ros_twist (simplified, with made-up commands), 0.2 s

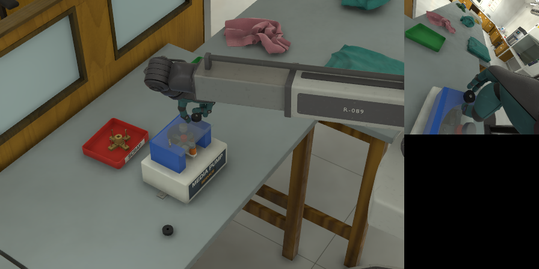R 673 98 175, -1 0 -100, -36 -93 0, 35, tips 15 22 122, 24 72 123, 6 73 123, -8 30 74, -18 31 66. Base. Camera -128 1194 1337, 43 -60 -67, -82 -57 -2

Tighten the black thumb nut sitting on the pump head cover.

twist: {linear: {x: 0.001, y: -0.001, z: 0.004}, angular: {x: 0.00, y: 0.01, z: 1.78}}
gripper: {position: 0.037}
thumb: {thumb_x: 0.000, thumb_y: 0.000, thumb_z: 0.000}
index: {index_x: 0.000, index_y: 0.000, index_z: 0.000}
middle: {middle_x: 0.000, middle_y: 0.000, middle_z: 0.000}
ring: {ring_x: 0.000, ring_y: 0.005, ring_z: 0.016}
little: {little_x: -0.001, little_y: 0.001, little_z: 0.006}
cmd_vel: {linear: {x: 0.000, y: 0.000}, angular: {z: 0.00}}
